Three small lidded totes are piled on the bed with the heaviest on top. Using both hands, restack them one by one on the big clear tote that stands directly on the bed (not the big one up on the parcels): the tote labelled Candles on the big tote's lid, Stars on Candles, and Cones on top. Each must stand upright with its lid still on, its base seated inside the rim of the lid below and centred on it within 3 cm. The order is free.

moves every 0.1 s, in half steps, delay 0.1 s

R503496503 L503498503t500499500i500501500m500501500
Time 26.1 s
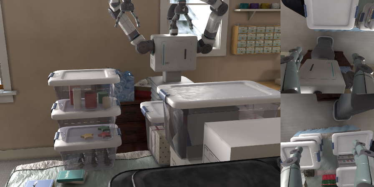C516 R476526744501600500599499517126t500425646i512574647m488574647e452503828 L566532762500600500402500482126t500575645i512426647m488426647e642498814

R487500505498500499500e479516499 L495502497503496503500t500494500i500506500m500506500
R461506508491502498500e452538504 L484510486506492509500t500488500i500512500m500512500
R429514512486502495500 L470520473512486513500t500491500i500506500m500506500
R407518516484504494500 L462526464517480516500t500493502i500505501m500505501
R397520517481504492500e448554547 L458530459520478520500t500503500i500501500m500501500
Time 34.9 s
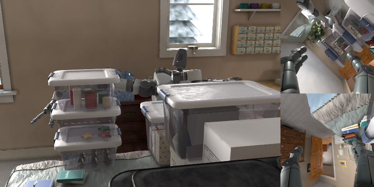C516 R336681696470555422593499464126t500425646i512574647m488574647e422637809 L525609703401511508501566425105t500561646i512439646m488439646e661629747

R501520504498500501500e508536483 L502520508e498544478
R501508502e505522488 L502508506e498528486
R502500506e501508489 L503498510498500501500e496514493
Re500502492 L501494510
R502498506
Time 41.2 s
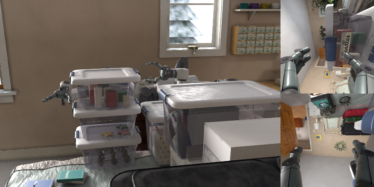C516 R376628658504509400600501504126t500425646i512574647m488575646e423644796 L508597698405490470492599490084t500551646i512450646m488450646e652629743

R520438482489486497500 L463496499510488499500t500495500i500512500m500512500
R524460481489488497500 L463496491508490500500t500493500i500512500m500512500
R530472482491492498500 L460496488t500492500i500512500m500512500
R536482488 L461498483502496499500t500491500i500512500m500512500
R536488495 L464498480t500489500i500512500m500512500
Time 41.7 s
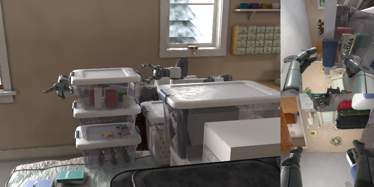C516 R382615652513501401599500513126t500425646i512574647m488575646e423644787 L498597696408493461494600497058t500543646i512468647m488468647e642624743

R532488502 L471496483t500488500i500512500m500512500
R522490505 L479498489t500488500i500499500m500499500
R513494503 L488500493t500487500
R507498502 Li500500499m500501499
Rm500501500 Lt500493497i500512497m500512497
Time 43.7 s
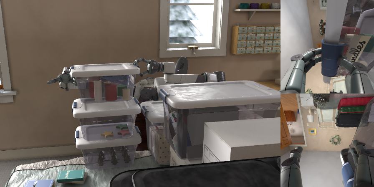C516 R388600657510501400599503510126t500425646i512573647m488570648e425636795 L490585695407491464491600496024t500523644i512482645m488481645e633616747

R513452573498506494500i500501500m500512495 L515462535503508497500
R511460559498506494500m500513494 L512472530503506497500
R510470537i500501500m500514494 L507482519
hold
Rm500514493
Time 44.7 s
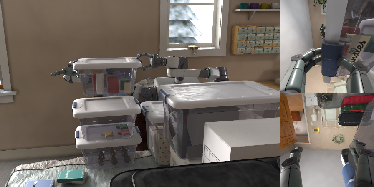C516 R389593670504501400600503504126t500425646i512574647m488572648e426632806 L493578701406491468491600497024t500522644i512482645m488481645e636611750

R506422523m500516492e491442504 L497436519499500496500e479432532
R507418521e493438498 L498434515e478428535
R509426512m500517492e495440495 L499440504e478430533
R510438506e492446494 L499450498e477434531
R509444504m500517492e493450496 L499456498e478436528
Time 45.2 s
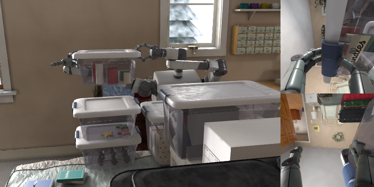C516 R388578672505499400600503505126t500425645i512574647m488572647e425617809 L493563704406491469492600495024t500522643i512482645m488481645e635596757

R510440506m500517492e493450498 L497456503e477436529
R511438510e493450498 L497456505e477436529
R509440510m500517491e493450498 L499456504e477436529
R509442510m500518491e493452496 L499456502e477436529
R510442506e494450493 L498456501e475434529
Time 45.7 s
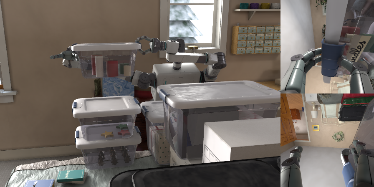C516 R388567672504499400600503504126t500425645i512574647m488573647e423604810 L493552703406491469492600495024t500522643i512482645m488481645e633585761

R511440503m500518491e496448493 L498456501e473432532
R511444503m500518490e496452491 L499460498e475434529
R512454505500498494500e494460493 L501470498505500497500e476444525
R512466505e494470493 L499482496e478456518
R512480505e497486490 L498496501
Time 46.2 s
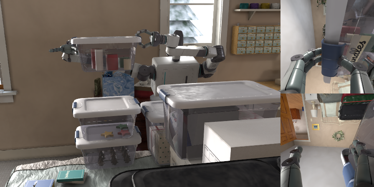C516 R388559670504500400600503504126t500425645i512574647m488573647e422594810 L494543702406491468492600496024t500522643i512482645m488481645e632576764

R512488505e499500490
Rm500518490e501502489
Rm500519490
hold
R512474522 L500490516
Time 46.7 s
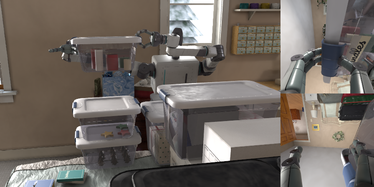C516 R388560668505501400600503505126t500425645i512574647m488573647e421593810 L494544700406491468492600497023t500522643i512482645m488481645e632576764

R520474528 L508490525
R534476537 L519492532503500497500
R549476547 L534494543
R563484560 L550502551505502497500
R578494569498500494500 L567512557
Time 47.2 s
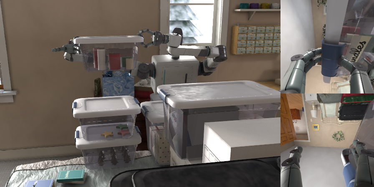C516 R394559674504500400600503504126t500425645i512574647m488574646e422592820 L499544706406491468491600497023t500522643i512482645m488481645e641577763

R589508572 L579522558503504497500
R600522565500502492500 L587536550503504497500
R602534550m500518491 L590546535505504497500
R604542535 L590554522
R605548522498498494500 L592558513503504497500
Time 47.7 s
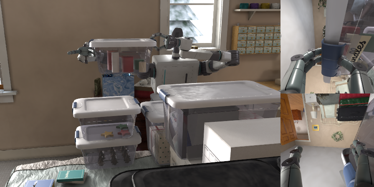C516 R415568687501501400600503501126t500425645i512574647m488574647e425591839 L521553716405491470490600499023t500522643i512482645m488481645e666589766

R604546512 L591558509
R607548505 L592558505503502497500
R609544498 L592554503505500495500
R609542490498494494500m500517491 L591552499505498495500
R608540484 L588548498
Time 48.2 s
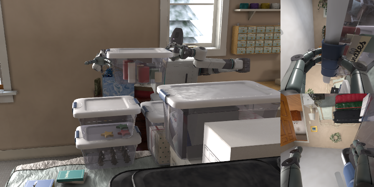C516 R440584687501500400600503501126t500425645i512574647m488575647e426590840 L546569716405491470490600501024t500522643i512482645m488481645e687601777

R607540480498492492500 L587550494503498497500
R608536478500492492500m500516490 L587544492501496498500
R611532475500492494500e489492424 L589540493501496496500
R614528477498492494500e488498416 L592536495503496495500
R614524478498492494500m500517491e488516406 L594532494503496495500
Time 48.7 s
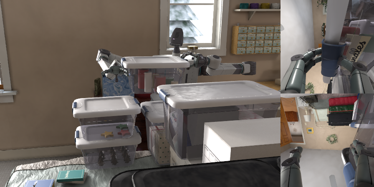C516 R462596681505501400600502505126t500425645i512574647m488574646e423588828 L567581713406491467490599501023t500522643i512482645m488481645e699607788

R617520480498492494500e486536400 L594528494501496496500
R616518486 L595526498
R616516494498494494500 L596526502503498495500
R611514504 L591522507
R601514513m500516492 L583522516503498497500
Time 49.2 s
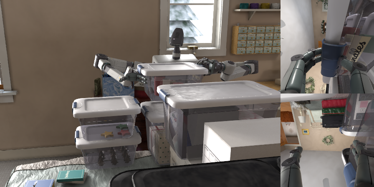C516 R489605674509501400600503509126t500425645i512574647m488574646e421598804 L593591711407491463490600500023t500522643i512482645m488481645e709608806

R586514515498496492500e524692411 L571524517
R577514509498494492500 L558526518501498496500t500478492i500516495m500520493
R569514505m500514493 L547526513501498496500
R559522503498494494500m500514493 L536532511501498496500
R544522503498494494500m500513493 L524534506503498495500
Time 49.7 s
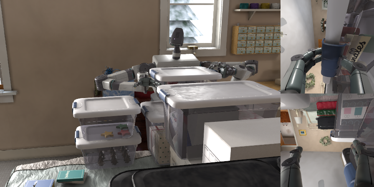C516 R511615674511501401599503511126t500425645i512574647m488575646e428639783 L613600714409491460490599500023t500522643i512482645m488481645e714611822

R526524504 L508532506
R512522507498496492500 L495530505
R504524509 L489528505
R504518509 L491522504
R502512508 L491512504
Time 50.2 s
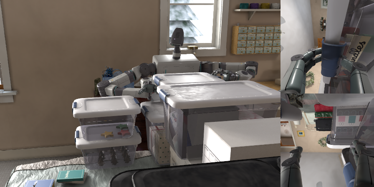C516 R514625673513501401599503513126t500425645i512574647m488574647e429644784 L616610714409491459490600500024t500522644i512482645m488481645e714614824

R502506508 L493506504
R502504508m500514493 Li500518493
hold
hold
Rm500512494
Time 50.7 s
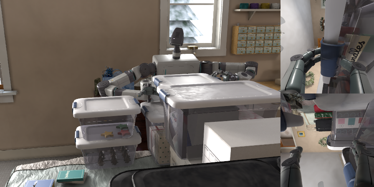C516 R514627673513500401599500513126t500425645i512574647m488576646e429644784 L616611714409491460490599500023t500520643i512480645m488479646e714614823

R503496505 Lt500488496i500513497m500514496
R500496508 Lt500498500i500503500m500503500
R497494511m500511494 Lt500501500i500499500m500499500
R493494514 Lt500502500
R494494516m500509495 L495498503501500498500i500500499m500500499
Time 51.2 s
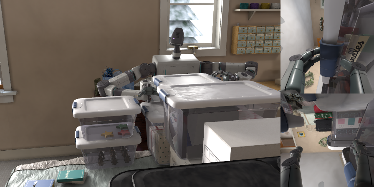C516 R513627674514500401599500514126t500425645i512574647m488578644e428642786 L616611714409492460491600501028t500521644i512476646m488475646e714614823

R494496516m500507497 L497498505t500503500i500500499m500500499
R495494514m500505498 Lt500509501i500493500m500494500
R493494514m500503499 Lt500518501i500485500m500486500
R493496514m500501500 Lt500526501i500480500m500480500
R491496513m500499500 Lt500530499i500481500m500481500
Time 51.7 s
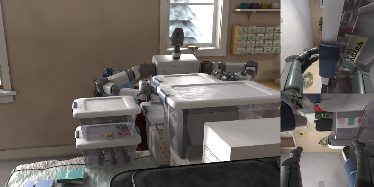C516 R511627677514500401599500514126t500425645i512574647m488582643e425637789 L616612714409493460492600501058t500539645i512463646m488463646e714614823

R492496510m500497501 L503496505t500520500i500482500m500483500
Rm500494502 L515496509t500514500i500483500m500484500
R495498505m500494503 L526496514t500513501i500483500m500483500
R490498511 L535496516t500509501i500486500m500486500
R484496519 L538496519t500507500
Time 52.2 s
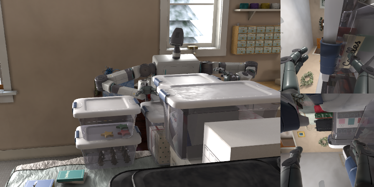C516 R510627679514500401599500514126t500425645i512574647m488576646e424634790 L619611716409493459492600501110t500565645i512439647m488438647e715614825

R478496526 L539496521
R470496526503504503500 L540488525498502501500t500501500
R457496517509512512500 L545466536496504501500t500499500
R446494506517516516500 L541444547494506502500t500499500
R431482497525514518500 L526426551494508500500
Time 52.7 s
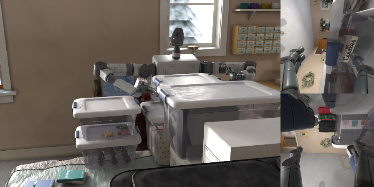C516 R501627683507507401600506508126t500425645i512574647m488574647e421604796 L631606724408491461491600499118t500568645i512433646m488433647e716615837

R418472496531508515500 L504418548494510500500
R406470504532504510500 L482416544496510499500
R396474513531502506500 L465420540496510499500
R394478523528500503500 L446432533497512497500
R395484532525498502500 L432442526499512496500
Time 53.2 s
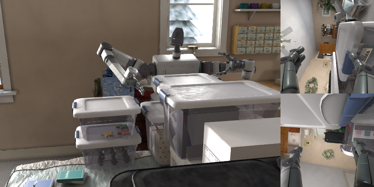C516 R477622684503532405599513507126t500425645i512574647m488574647e430572818 L626586734405492470492600496118t500568645i512433646m488433647e716613838

R394488536522496498500 L419456521501510498500e499476455
R391492541518494497500 L408464518501510498500e496470452
R392496547515494496500 L399474518501510498500
R393502549514492496500 L395480517503508495500
R397502550509490496500 L394488515505506495500
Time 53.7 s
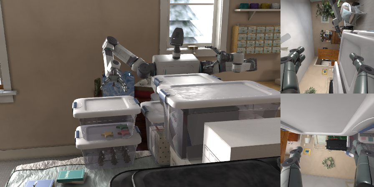C516 R450621694508546412599509514126t500425645i512574647m488574647e437567838 L602579739402495478495600499118t500568645i512433646m488433647e714606825

R395506550507490496500 L393494518507504494500
R400510551505488495500 L395500517509502494500
R400514551502488493500 L395504519508500492500
R400518553498488494500 L393512520508496492500
R400522553496488493500 L394520523508492492500
